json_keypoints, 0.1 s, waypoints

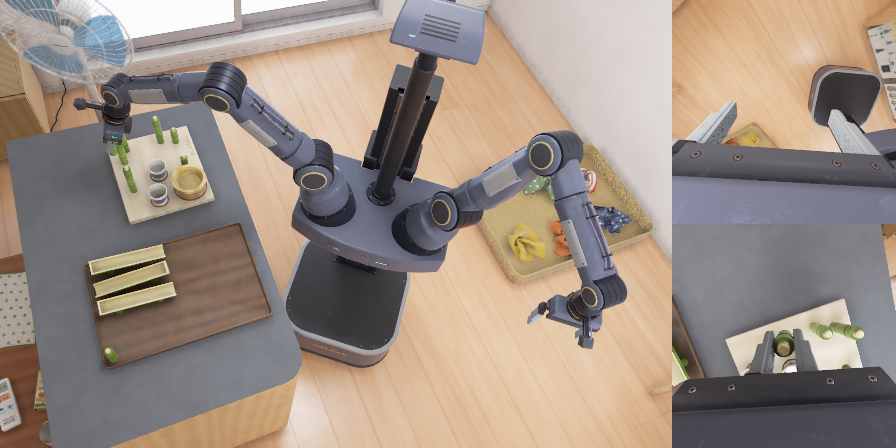R 134 -774 195, 14 -28 -95, -90 -43 -1, 21. L 306 497 275, 0 0 -100, 0 -100 0, 110. Camera 938 -37 1509, -51 -4 -86, -27 95 12
{"right": {"points": [117.6, -740.7, 308.7, 152.7, -765.1, 194.8, 115.9, -782.9, 194.6]}, "left": {"points": [306.4, 497.2, 395.0, 306.2, 432.1, 275.0, 306.2, 562.1, 274.9]}}

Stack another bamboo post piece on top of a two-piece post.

{"right": {"points": [78.1, -756.8, 315.0, 99.1, -788.8, 200.9, 80.2, -795.3, 200.9]}, "left": {"points": [306.6, 497.1, 395.0, 306.8, 432.0, 275.1, 305.9, 562.0, 275.0]}}
